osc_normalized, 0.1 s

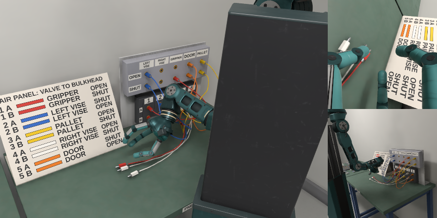R 101 385 96, -50 69 -52, 51 72 46, 54, tips 0 -35 153, 31 18 153, -31 18 152. Base. Camera -675 63 739, 83 23 -50, 29 -96 5

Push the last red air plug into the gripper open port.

[-0.016, 0.014, -0.079, -0.018, 0.011, 0.031, 0.27, 0.000, 0.000, 0.000, 0.000, 0.000, 0.000, 0.000, 0.000, 0.000, 0.000, 0.000, 0.000]
